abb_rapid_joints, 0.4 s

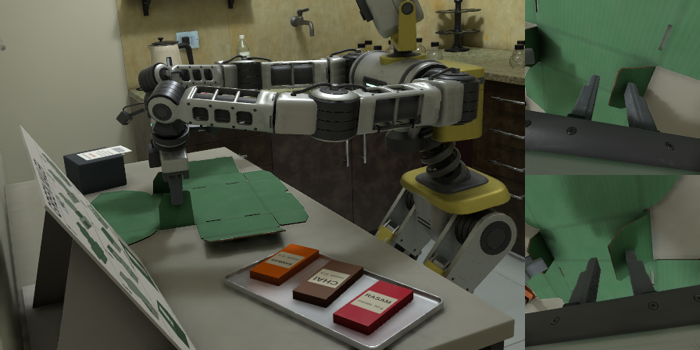R joints 92 15 -81 51 -77 84 -140, 589 -44 64, 2 39 -92, -6 -92 -39, 35. L joints 93 19 -84 45 -72 88 -156, 598 108 63, -2 -39 -92, 5 92 -39, 35. Torso joints 301. Base. Camera 732 1276 447, -25 -92 -30, -96 28 -7
T_ROB_R: MoveAbsJ [91.7,14.6,-81.1,50.9,-76.7,83.6,-140.1], vmax, fine, tool0;
T_ROB_R: g_MoveTo 34.7;
T_ROB_L: MoveAbsJ [93.0,18.7,-83.8,45.3,-72.2,87.8,-155.6], vmax, fine, tool0;
T_ROB_L: g_MoveTo 34.5;
Set_torso [300.5];
Set_base [0.0,0.0,0.0];

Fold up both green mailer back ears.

T_ROB_R: MoveAbsJ [87.0,13.7,-80.7,50.9,-77.1,78.0,-141.2], vmax, fine, tool0;
T_ROB_L: MoveAbsJ [88.0,18.8,-82.7,47.0,-71.6,82.3,-156.1], vmax, fine, tool0;
Set_base [0.2,0.0,0.0];
